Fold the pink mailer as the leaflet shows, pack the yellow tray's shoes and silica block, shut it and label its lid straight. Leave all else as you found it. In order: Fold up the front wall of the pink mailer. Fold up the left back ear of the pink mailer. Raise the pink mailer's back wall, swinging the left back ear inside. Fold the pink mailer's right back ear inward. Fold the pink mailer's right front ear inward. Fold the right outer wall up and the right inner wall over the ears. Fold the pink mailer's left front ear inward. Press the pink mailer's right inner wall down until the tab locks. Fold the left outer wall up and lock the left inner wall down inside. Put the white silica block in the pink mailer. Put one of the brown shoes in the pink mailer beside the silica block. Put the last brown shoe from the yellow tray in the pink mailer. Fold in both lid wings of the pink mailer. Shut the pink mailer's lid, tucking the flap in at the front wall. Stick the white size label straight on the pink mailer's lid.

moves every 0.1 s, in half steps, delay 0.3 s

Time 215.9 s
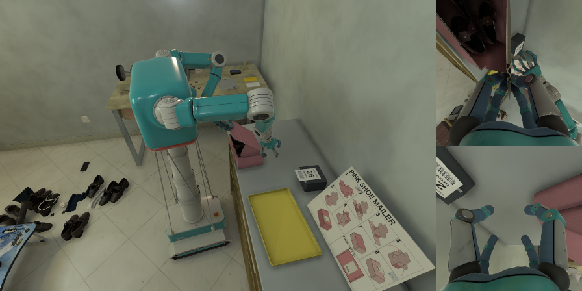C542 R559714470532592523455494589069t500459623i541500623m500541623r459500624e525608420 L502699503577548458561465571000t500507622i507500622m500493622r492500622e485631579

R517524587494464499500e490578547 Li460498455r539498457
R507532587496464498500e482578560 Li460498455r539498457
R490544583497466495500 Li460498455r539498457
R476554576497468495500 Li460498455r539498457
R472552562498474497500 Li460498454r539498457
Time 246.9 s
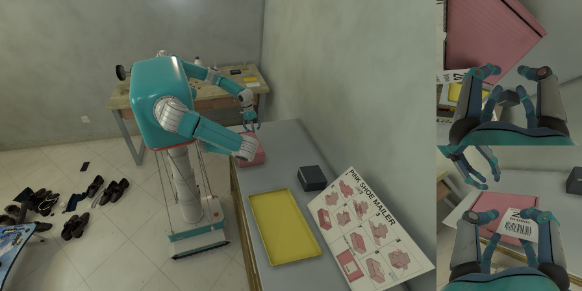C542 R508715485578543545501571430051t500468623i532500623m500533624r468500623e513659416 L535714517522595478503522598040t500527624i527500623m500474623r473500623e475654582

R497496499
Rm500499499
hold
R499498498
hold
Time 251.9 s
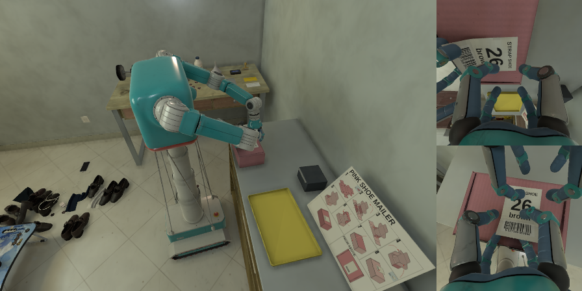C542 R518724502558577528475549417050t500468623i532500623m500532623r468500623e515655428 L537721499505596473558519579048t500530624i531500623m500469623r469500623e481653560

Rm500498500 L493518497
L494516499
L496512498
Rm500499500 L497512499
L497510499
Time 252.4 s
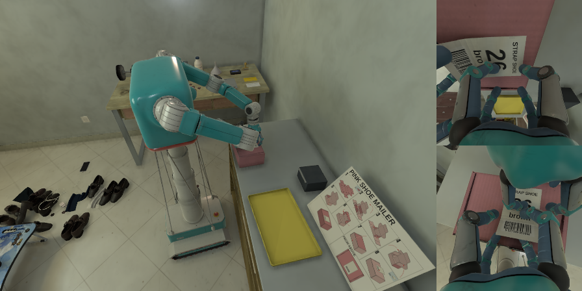C542 R518724502558577528475549417050t500468623i532500623m500532623r468500623e515655428 L535727497505596473558519579048t500530624i531500623m500469623r469500623e480656558

Lt500502500
L494508499
hold
Lt500503501
hold
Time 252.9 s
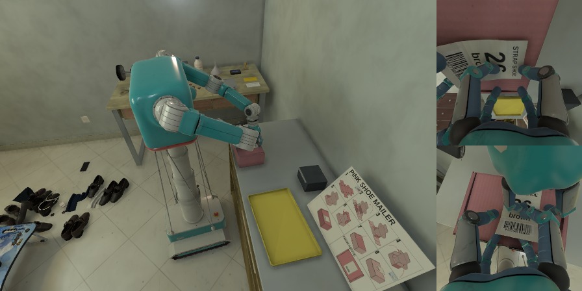C542 R518724502558576528475549417049t500468623i532500623m500531623r468500623e515655428 L535728497506596474558518579046t500529622i530500623m500469623r469500623e480656557

Rm500501500
R497498499 Lt500504502
R494498499 Li502500501
R493498497
R493498497 Lt500505502
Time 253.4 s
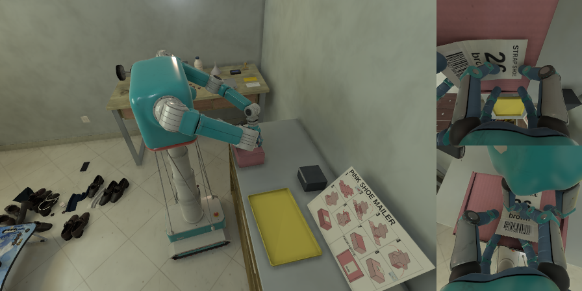C542 R517724502558576528475549417049t500468623i532500623m500531623r468500623e515655428 L535728497506596474558518579046t500529622i530500623m500469623r469500623e480656557

R493498497
hold
L497508499t500506502
hold
R500498500
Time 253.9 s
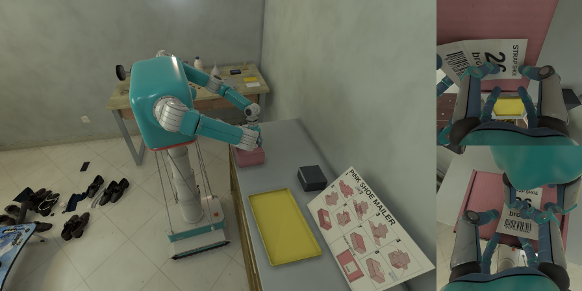C542 R516725502558576528475549417050t500468623i532500623m500532623r468500623e515656428 L535728497506596474558518579047t500530623i530500623m500469623r469500623e480656557

Lt500506502
R494498499
R483498497 Lt500507502i502500500
R475496495
R474494493
R474488486
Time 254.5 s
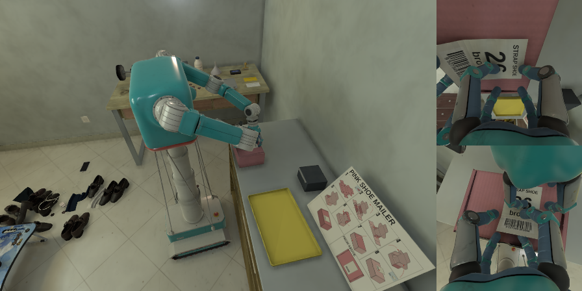C542 R515725502558576528475549417050t500468623i532500623m500532623r468500623e514656428 L535728497506596474558518579047t500529623i530500623m500469623r469500623e480656557

R472478476 Lt500508502
R481470460
R494470444
R509474427
R521474409 Lt500508502
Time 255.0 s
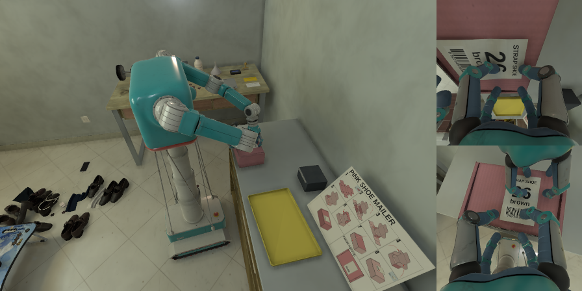C542 R508721498558577528475549417050t500468623i532500623m500532623r468500623e515656425 L535728497506596474558518579047t500530623i531500623m500469623r469500623e480656557

R531474398
R540476397
R549478403
R555480409
R553484421 Li501500501
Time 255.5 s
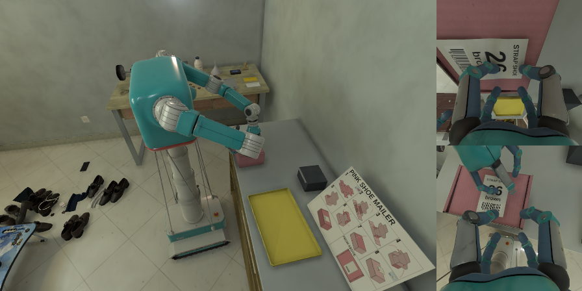C542 R512714475558576528475550417050t500468623i532500623m500532623r468500623e518644402 L535728497506596474558518579047t500530623i531500623m500469623r469500623e480656557

R543488438 Lt500508503
R528492462
R512496485
Lt500509502
hold
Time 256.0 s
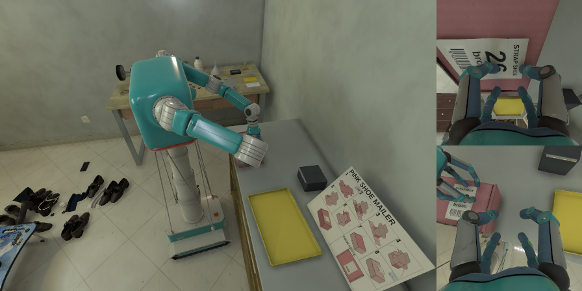C542 R524710454558576528475550417050t500468623i532500623m500532623r468500623e514630382 L535728497506596474558518579048t500530623i531500623m500469623r469500623e480656557

Li501500500
Li500500499
hold
R503500501
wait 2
Lt500508502
hold
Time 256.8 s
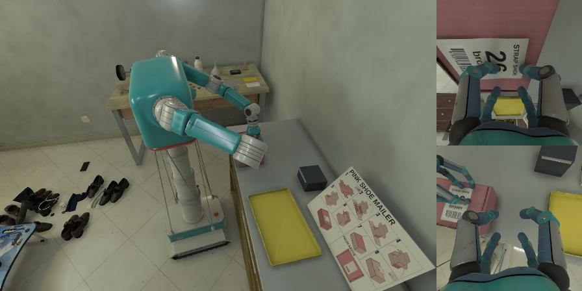C542 R525710454558577528475549417050t500468623i532500623m500532623r468500623e514630381 L535728497506596474558518579048t500531623i531500623m500469623r469500623e480656557

L498508501t500507502
L498500501t500507502
L498492501t500507501
L499484503
L494476502t500503500
L479472497498500501500t500496499
L462472494t500494499e500494536
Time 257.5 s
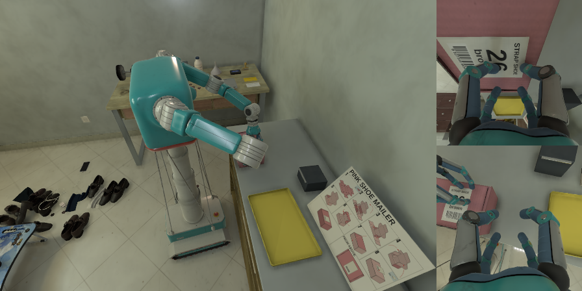C542 R526710454558577528475549417050t500468623i532500623m500532623r468500623e514630382 L535727497505596474558518579053t500536624i531500623m500469623r469500623e480656558

L444484492t500494499
L438498493
L453514495
L479524497
L493524497
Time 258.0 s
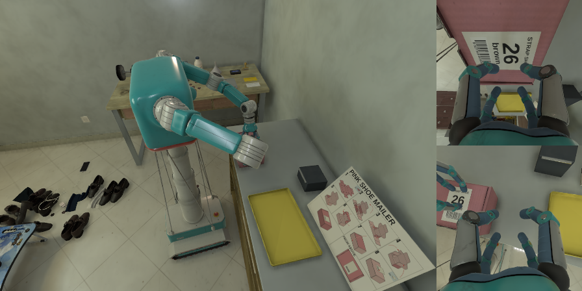C542 R526710454558577528475549417050t500468623i532500623m500532623r468500623e514630381 L526722496505596473558519579049t500532623i531500623m500469623r469500623e479656567

L497522499
L500518500
L500514500
L497510499
Lt500502501
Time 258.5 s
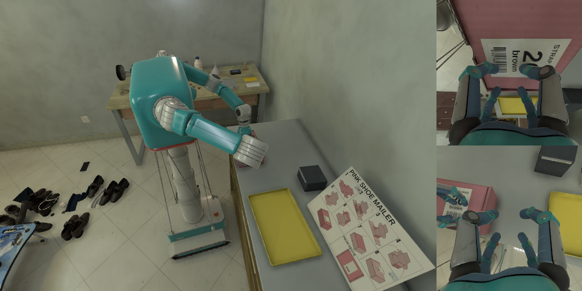C542 R526710454558577528475549417050t500468623i532500623m500532623r468500623e514630381 L522728495505596473558519579048t500531623i531500623m500469623r469500623e477659566

hold
Lt500503502i500500501
L496506498t500504502
L496498498i499500501
L496490498t500505502
L499482498
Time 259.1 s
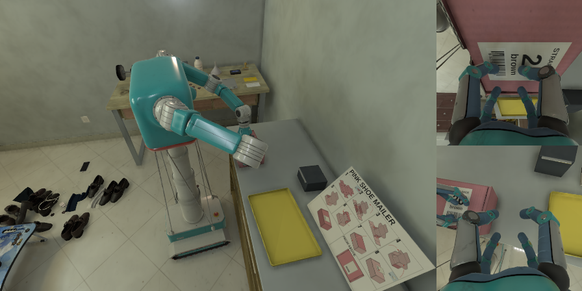C542 R525710454558577528475549417050t500468623i532500623m500532623r468500623e514630381 L522729496506596474558518579046t500529622i531500623m500469623r469500623e477659566

L503476501t500502500
L519474504t500499500
L538478506t500498499
L543492507i501500500
L535508506
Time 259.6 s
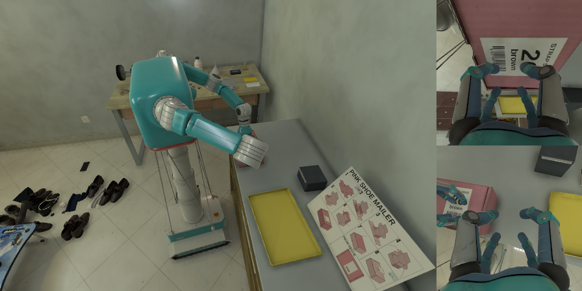C542 R526710454558577528475549417050t500468623i532500623m500532623r468500623e514630381 L523725496505596473558519579050t500533624i530500624m500469623r469500623e478657567

L518516502
L506518501
L498518501
L498516501
L499510498
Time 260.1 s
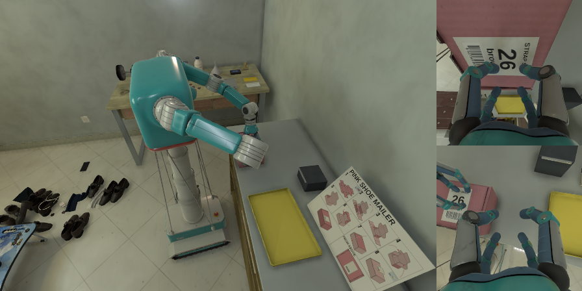C542 R526710454558577528475549417050t500468623i532500623m500532623r468500623e514630381 L531727497505596473558520579048t500531623i531500624m500469623r469500623e479657561

hold
hold
hold
L496496498
L496486498t500507502i504500500m500496500r496500500
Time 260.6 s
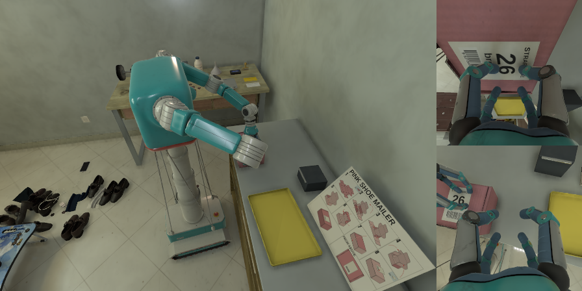C542 R525710454558577528475549417050t500468623i532500623m500532623r468500623e514630381 L531728497505596474558519579047t500530622i531500623m500469623r469500623e479657561

L499476498t500509501i506500500m500494500r494500500
L498466501t500506500
L494456509
L489448519t500499500
L477454549t500499500e496482570
